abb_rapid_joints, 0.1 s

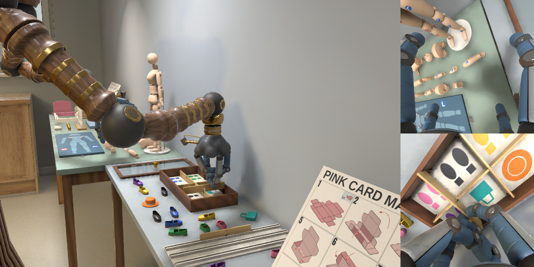R joints 33 45 -75 83 43 -95 37, 707 -126 56, 1 0 -100, 100 8 1, 0, tips 0 34 114, 9 0 177, 0 -8 139, -9 0 177. L joints 107 69 -129 144 8 -81 165, 447 467 180, 52 35 -78, 45 -89 -10, 195, tips 0 110 179, 110 0 179, 0 -110 179, -110 0 179. Torso joints 460. Base. Camera 278 -1301 500, 30 93 -21, 95 -31 0
T_ROB_R: MoveAbsJ [32.6,44.7,-74.6,83.3,42.7,-95.4,37.1], vmax, fine, tool0;
T_ROB_R: g_MoveTo 0.0;
T_ROB_R: Set_thumb [0.0,34.3,114.4];
T_ROB_R: Set_index [9.2,0.0,177.3];
T_ROB_R: Set_middle [-0.4,-8.1,139.4];
T_ROB_R: Set_ring [-8.8,-0.3,177.2];
T_ROB_L: MoveAbsJ [107.1,69.1,-129.2,144.2,7.7,-81.3,165.1], vmax, fine, tool0;
T_ROB_L: g_MoveTo 195.4;
T_ROB_L: Set_thumb [0.0,109.7,178.8];
T_ROB_L: Set_index [109.8,0.0,178.8];
T_ROB_L: Set_middle [0.0,-109.8,178.8];
T_ROB_L: Set_ring [-109.8,0.0,178.8];
Set_torso [460.0];
Set_base [0.0,0.0,0.0];

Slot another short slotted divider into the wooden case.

T_ROB_R: MoveAbsJ [32.2,44.8,-74.4,82.8,42.8,-95.5,37.0], vmax, fine, tool0;
T_ROB_R: Set_thumb [0.0,34.4,121.3];
T_ROB_R: Set_index [-5.6,0.1,167.7];
T_ROB_R: Set_middle [0.0,-15.3,128.0];
T_ROB_R: Set_ring [5.7,-0.4,168.3];
Set_base [-0.1,0.0,0.0];
